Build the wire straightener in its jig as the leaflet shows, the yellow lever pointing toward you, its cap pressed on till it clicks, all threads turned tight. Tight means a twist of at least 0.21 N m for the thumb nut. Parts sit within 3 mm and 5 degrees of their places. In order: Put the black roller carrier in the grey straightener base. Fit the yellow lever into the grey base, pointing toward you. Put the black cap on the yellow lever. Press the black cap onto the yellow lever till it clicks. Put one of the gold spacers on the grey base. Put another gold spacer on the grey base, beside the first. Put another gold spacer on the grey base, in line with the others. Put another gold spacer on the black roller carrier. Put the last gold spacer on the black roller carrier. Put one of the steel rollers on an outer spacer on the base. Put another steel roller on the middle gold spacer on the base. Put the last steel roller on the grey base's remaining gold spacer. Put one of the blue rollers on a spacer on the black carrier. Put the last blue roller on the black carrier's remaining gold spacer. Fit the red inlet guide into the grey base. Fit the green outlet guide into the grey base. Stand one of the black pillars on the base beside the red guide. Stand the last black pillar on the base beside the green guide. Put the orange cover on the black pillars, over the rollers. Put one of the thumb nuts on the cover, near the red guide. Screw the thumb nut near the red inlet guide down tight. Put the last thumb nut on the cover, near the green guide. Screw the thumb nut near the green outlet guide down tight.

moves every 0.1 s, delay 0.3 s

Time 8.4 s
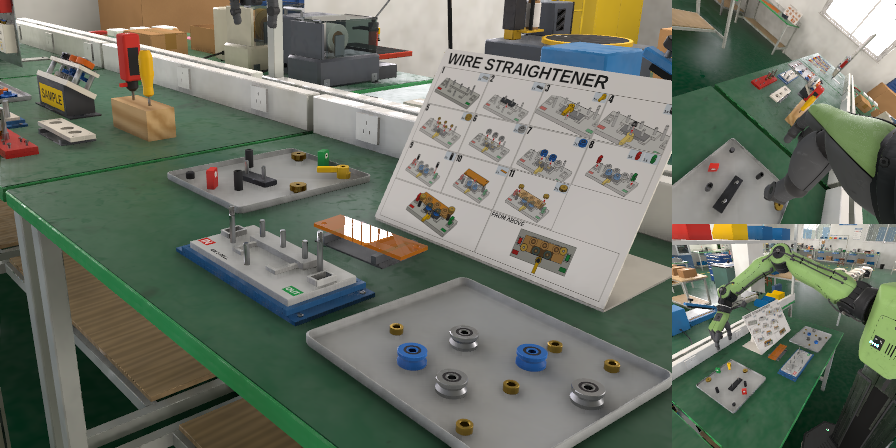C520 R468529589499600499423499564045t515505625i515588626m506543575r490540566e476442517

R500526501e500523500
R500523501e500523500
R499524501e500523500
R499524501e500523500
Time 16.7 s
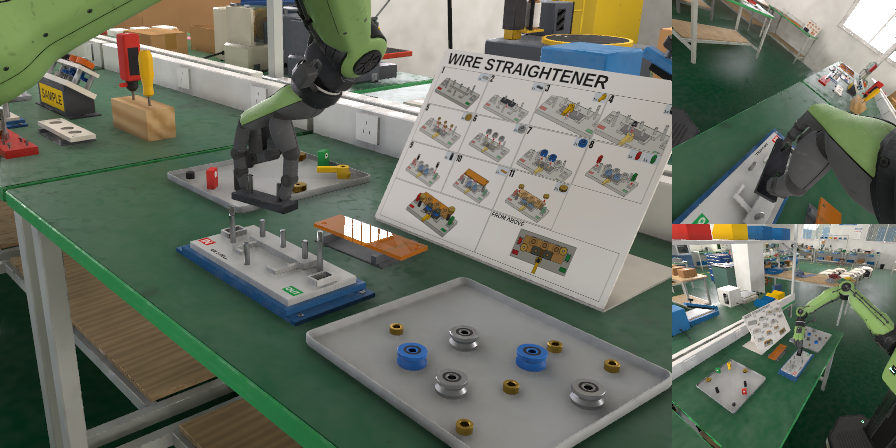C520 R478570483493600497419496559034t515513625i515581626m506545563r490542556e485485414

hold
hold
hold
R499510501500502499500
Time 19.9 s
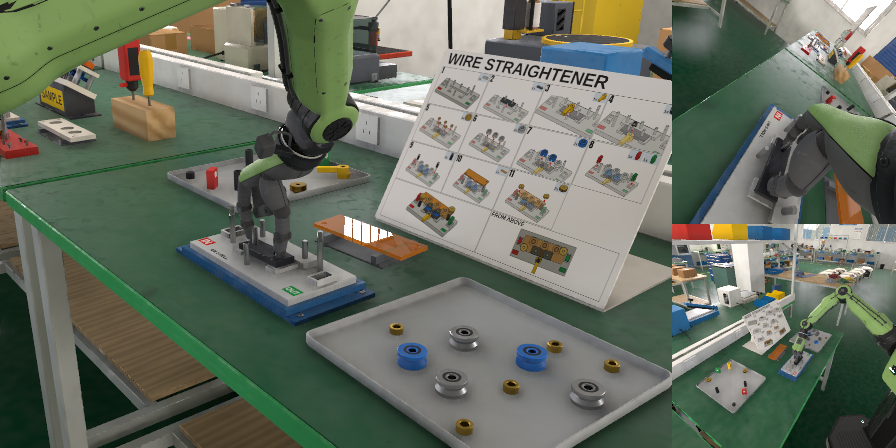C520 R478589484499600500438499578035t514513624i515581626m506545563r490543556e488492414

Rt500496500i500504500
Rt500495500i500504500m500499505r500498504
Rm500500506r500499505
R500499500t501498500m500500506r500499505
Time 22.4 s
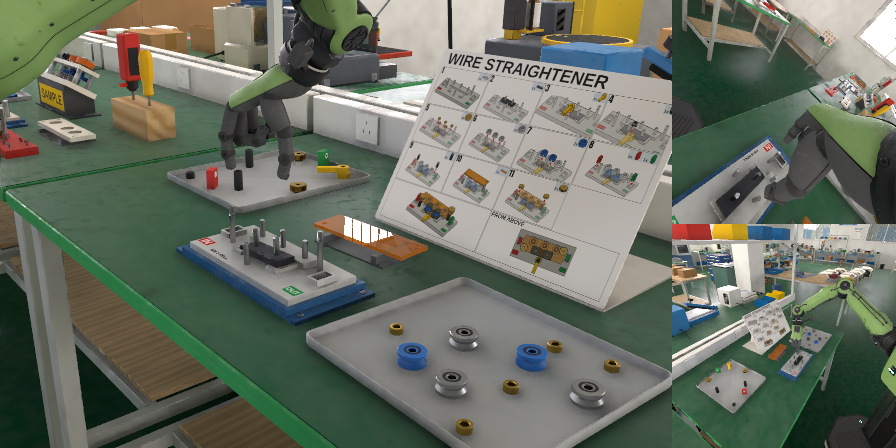C520 R475565491498600500412498547044t515506624i515587626m506543574r490540566e482482425

B566501540
B567501543
B566501543
B563501543
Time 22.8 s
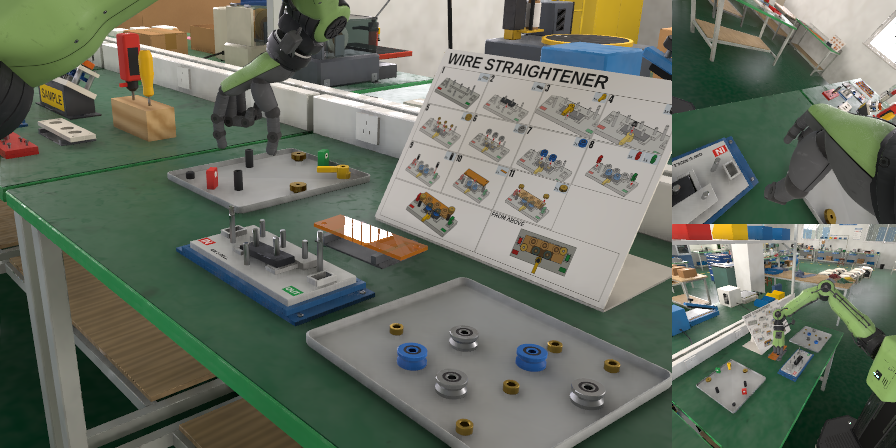C520 R468566523498600499408498538044t515506624i515587626m506543574r490540566e482482457

B558500540
B550500536
B540500531
B529499524
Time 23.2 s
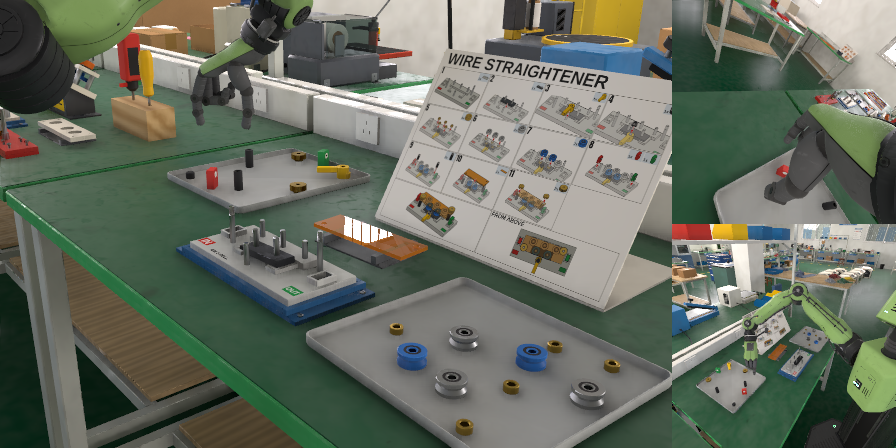C520 R454566563498600499403498526044t515506624i515587626m506543574r490540566e476482499

B518499513
R501499498
hold
hold
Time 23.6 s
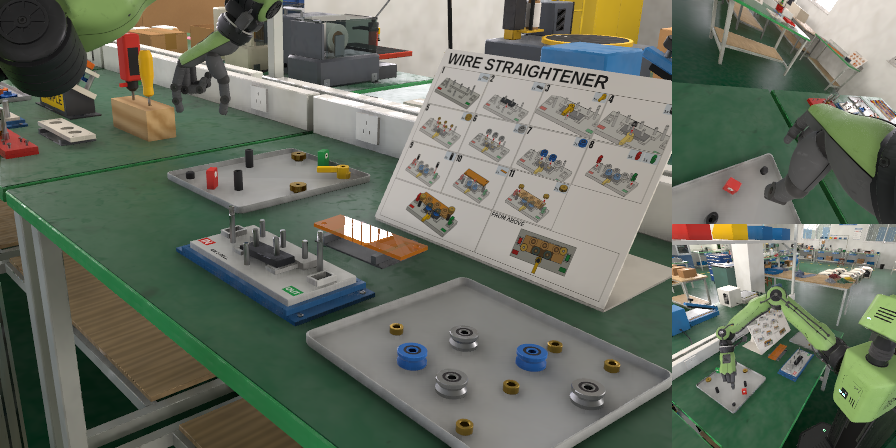C520 R442566587498600498402499518044t515506624i515587626m506543574r490540566e469482525

hold
hold
hold
hold
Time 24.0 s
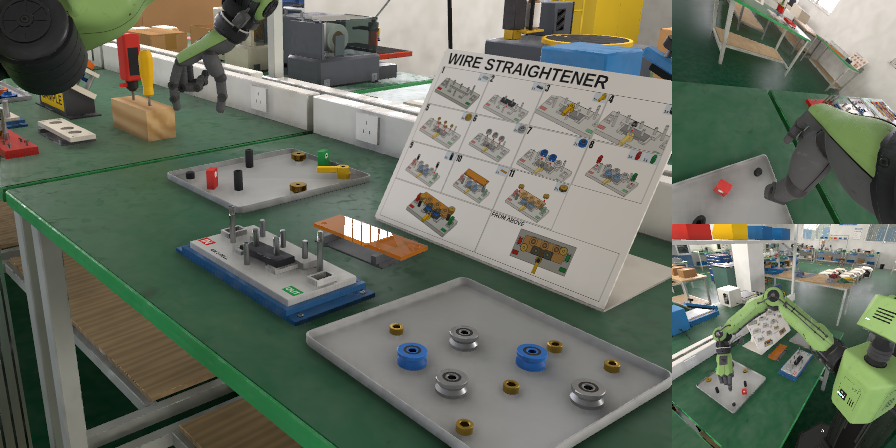C520 R441566589498600499401498517044t515506624i515587626m506543574r490540566e469482528

R505492501499502501500t500502500i500499500 B500500500
R511486505498504502500t500511500i500491500
R524492513499509501500t500512500i500490500
R535504519500514500500t500511500i500490500
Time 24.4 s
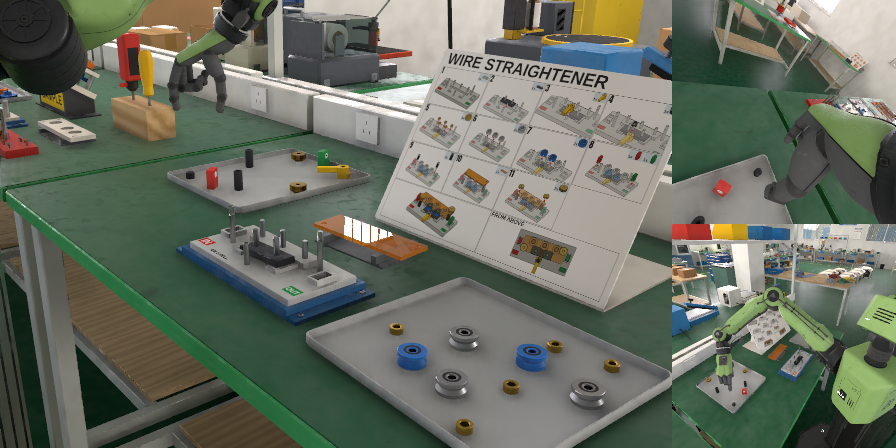C520 R440566589498600499401498517044t515506624i515587626m506543574r490540566e469482528

R542513520500516499500t499500500i500498500
R545515517500517499500t500504499i500494499m500500499r500500499
R548515512500517500500t500502500i500496500m500500501r500499500
R549514508500516500500t500504500
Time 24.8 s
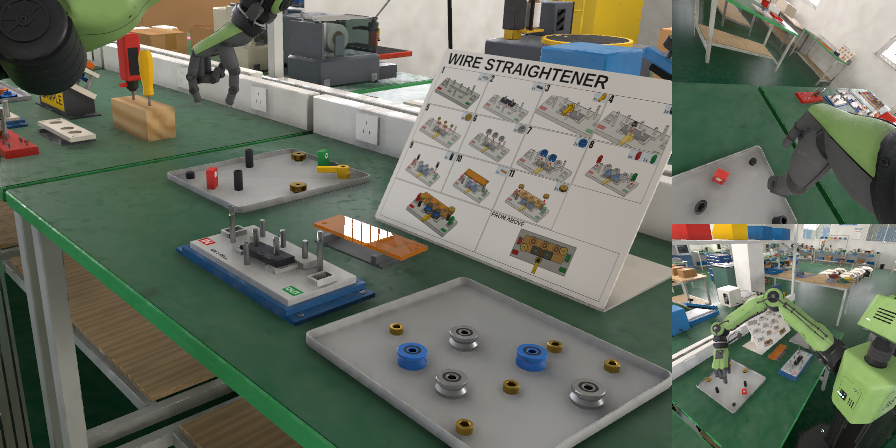C520 R447563593496600497403497526030t515516624i515579626m506543574r490541566e471485527

R549515505499516499500t500502500i500497500m500500501
R548514504499517498500t501508499i501491498m500500498r500501498
R547514501500517498500t500501500i499500500m500501500r500501500
R546513499501516498500t500499500
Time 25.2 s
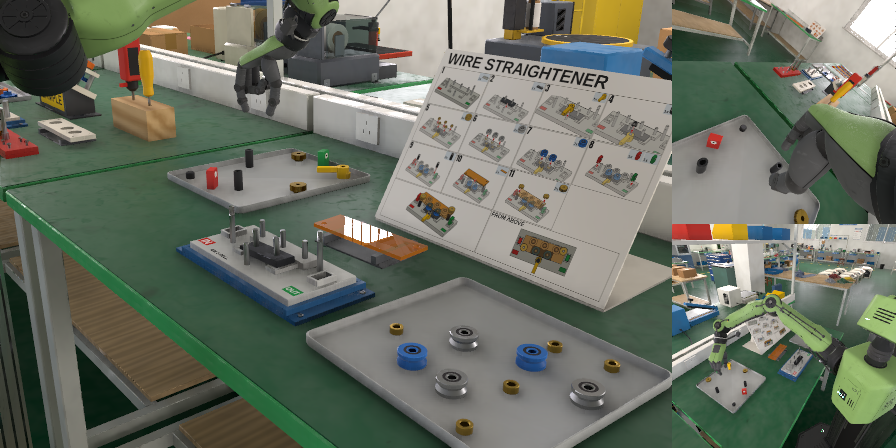C520 R469569598495600498414497551023t515520624i515573626m506543574r490540566e477494526

R544513497500516498500i499504501r500500501
R541512496500516498500i500501500
R538513495500517499500
R535514494501517499500
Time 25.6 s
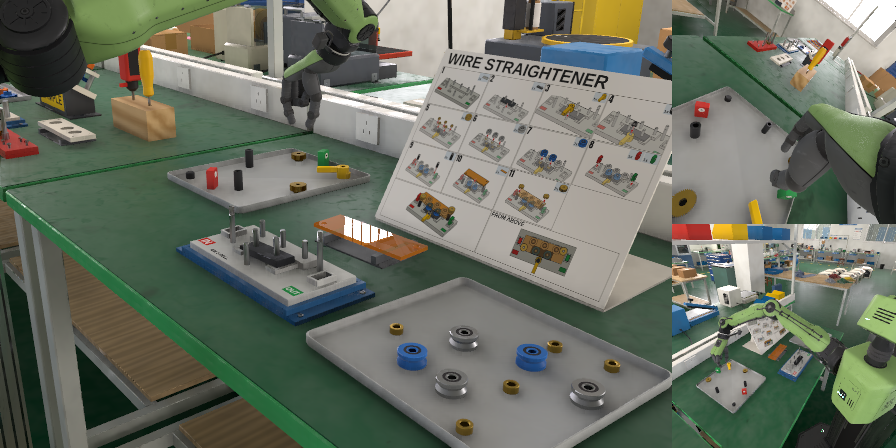C520 R490575598496600499428498570019t515523624i515571625m506544574r490541566e481502524

R529515495501515498500
R521515498501512498500
R511515500500509498500
R503514501500506498500
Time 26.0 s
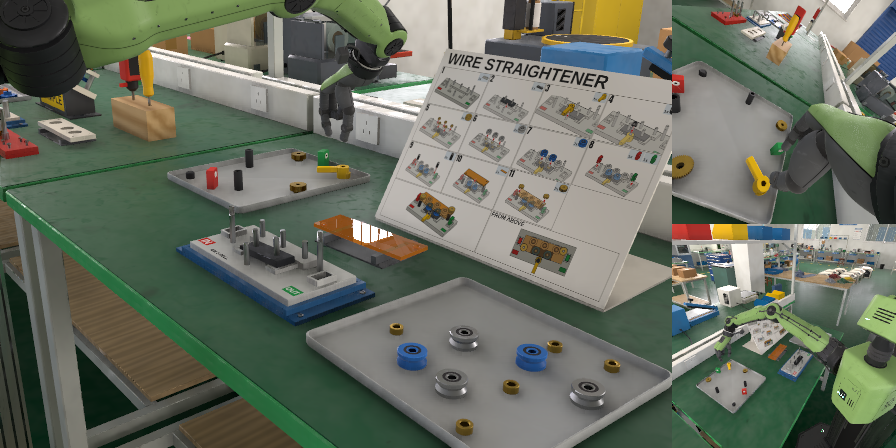C520 R506581595497600500447499585021t515522624i515572626m506544574r490541566e485508521

R500509501500503499500
hold
hold
hold
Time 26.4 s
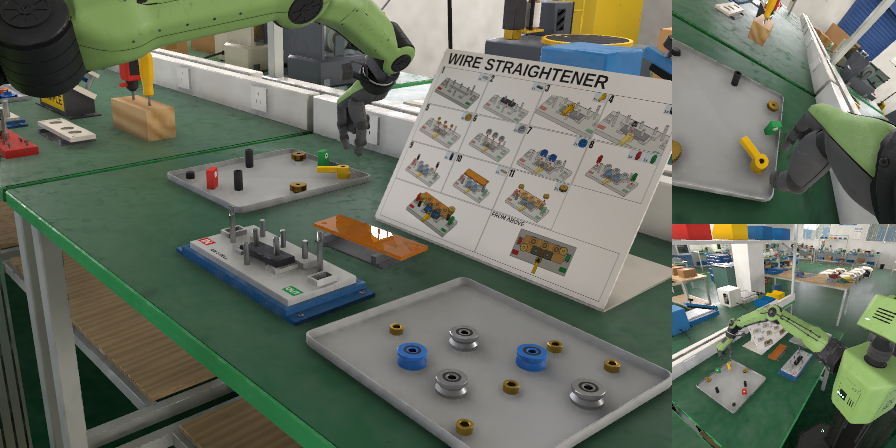C520 R512587595500600500460500592021t515522624i515572626m506544574r490541566e486511520

R493507496499501503500
R487515493498502505500
R489519494499501502500
R494518497501501498500
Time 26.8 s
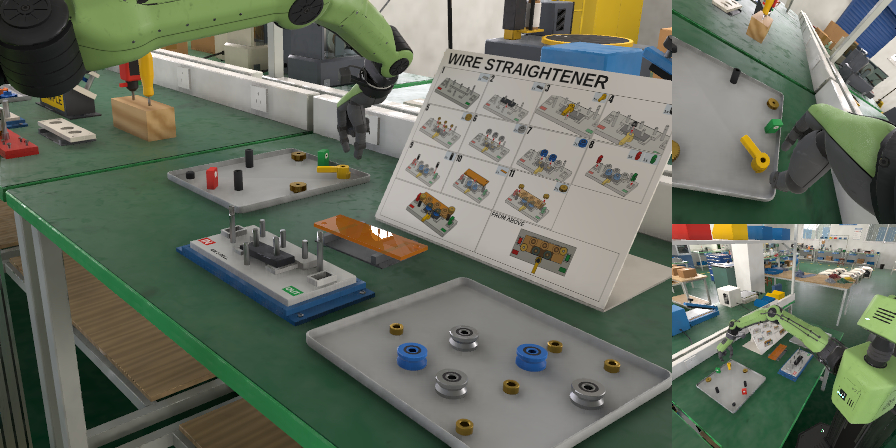C520 R511588595500600500461500592021t515522624i515572626m506544574r490541566e486511519

R498512499
hold
hold
hold
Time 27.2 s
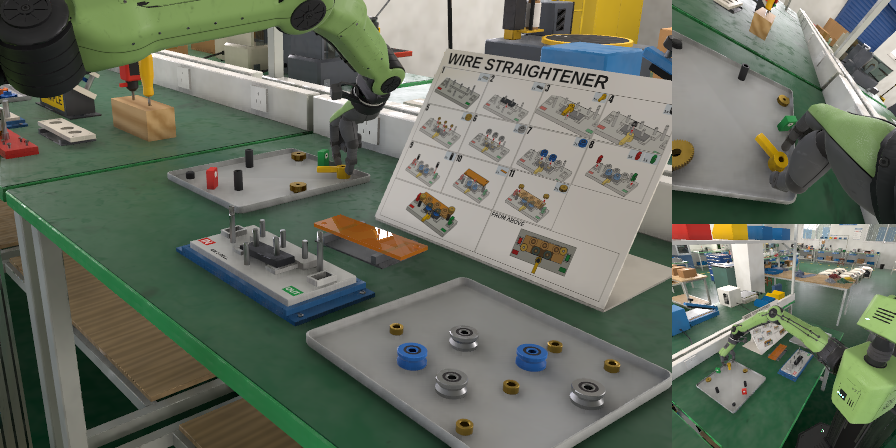C520 R508595593497600499462500593021t515522624i515572626m506544574r490541566e488512518

Rt500504501i500494500
hold
Rt500505500i500494500
Rt500506500i500494500
Rt500506500i500494500
Rt500505500i501494500
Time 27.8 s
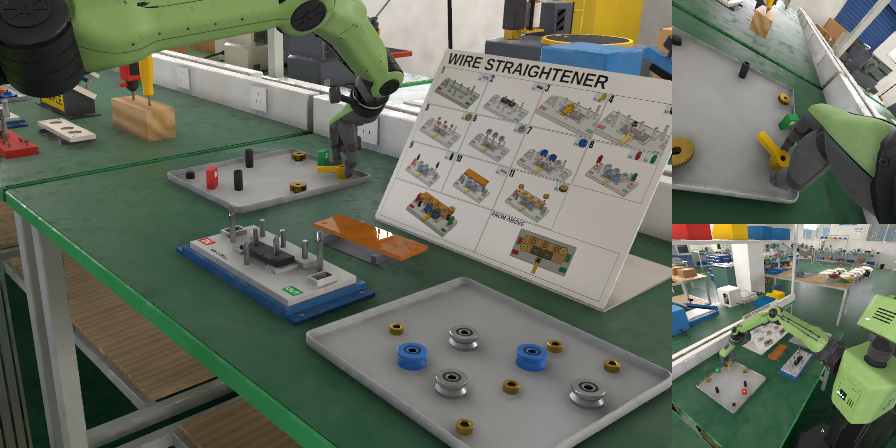C520 R508596593498600500463500593018t515523625i515569626m506544574r490541566e488513518

Rt500504498i501495498
R499500500t501510496i502489496m500500497r500500498
Rt501517495i502483494r500500497
Rt501518495m500500497r500500497
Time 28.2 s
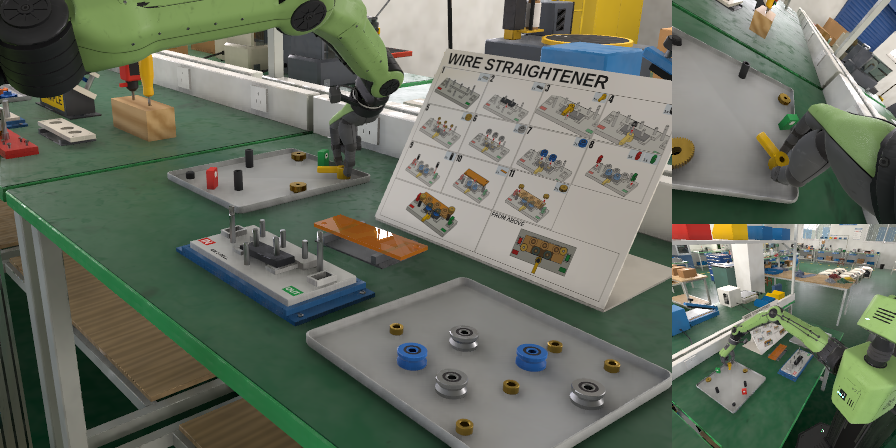C520 R508596593498600500463499593010t515529625i515564626m506544574r490541566e488513518

Rt502517495m500500497r500500497
Rm500500497r500500497
Rm500500497r500500497
Rm500500497r500501497
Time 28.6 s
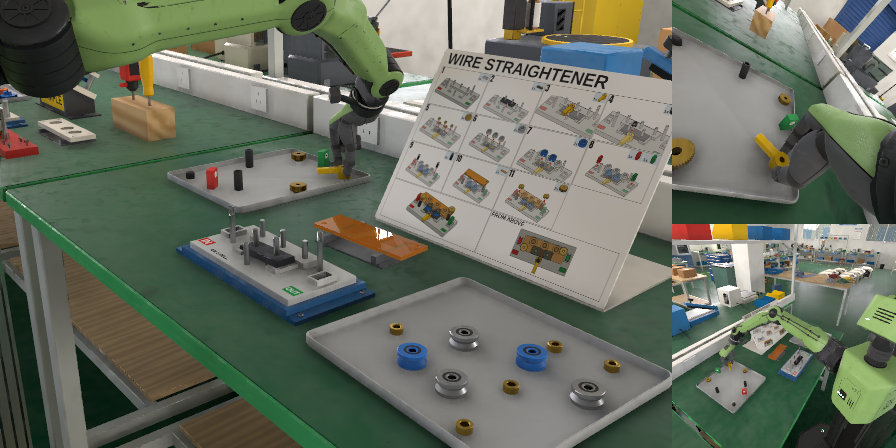C520 R507596593498600500463499593009t515529624i515562625m506544571r490541563e488513518

hold
R500496500500498500500i503483494m500500497r500501497
R500488500500494500500
R496481500500489501500m500500497r500501498
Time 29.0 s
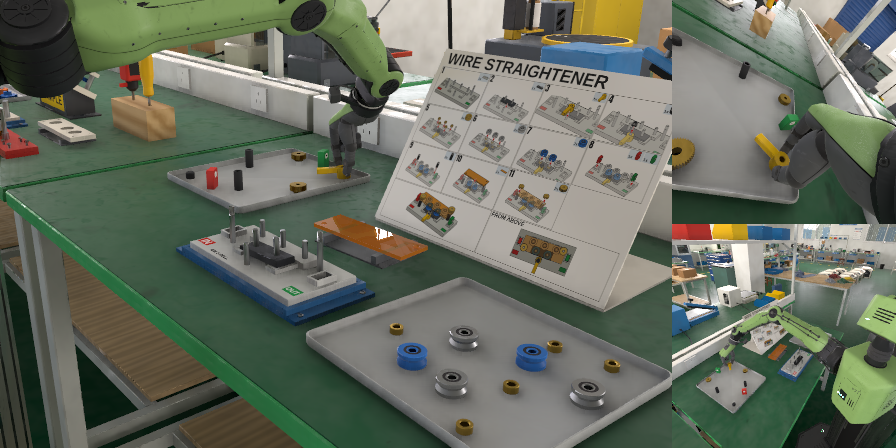C520 R507596593498600500463499593009t515530624i515562625m507544568r490541559e488513518

R489477500500486502500
R481477502499484502500
R475482504500484500500
R471487504500483500500
